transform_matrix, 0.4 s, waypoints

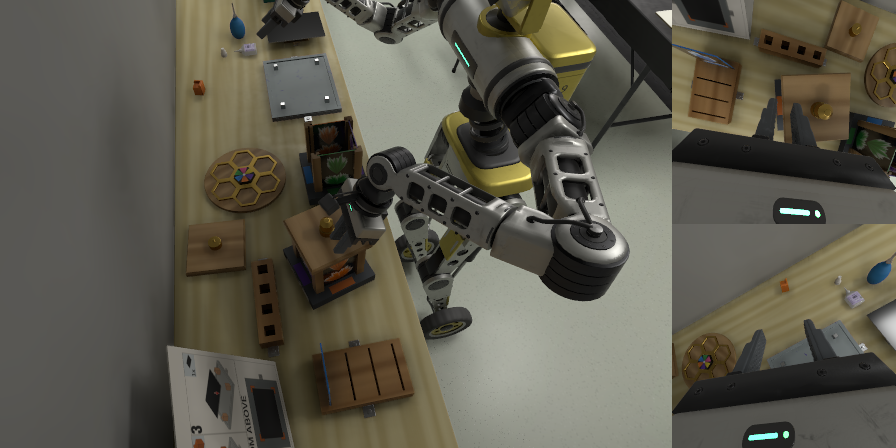R 469 -450 256, 67 -24 -71, -34 -94 0, 54. L 425 261 253, 41 0 -91, 0 -100 0, 20. Base. Camera 519 672 972, -11 -53 -84, -97 22 -1
right matrix: 0.664 -0.341 0.665 0.469 -0.244 -0.940 -0.239 -0.450 0.707 -0.004 -0.707 0.256; gripper: 0.054
left matrix: 0.913 0.001 0.409 0.425 -0.001 -1.000 0.003 0.261 0.409 -0.003 -0.913 0.253; gripper: 0.020
base: 0.000 0.000 0.000

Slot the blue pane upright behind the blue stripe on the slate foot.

right matrix: 0.664 -0.341 0.665 0.469 -0.244 -0.940 -0.239 -0.450 0.707 -0.004 -0.707 0.257
left matrix: 0.913 0.000 0.408 0.424 -0.001 -1.000 0.003 0.261 0.408 -0.004 -0.913 0.253
base: 0.058 -0.001 -0.032
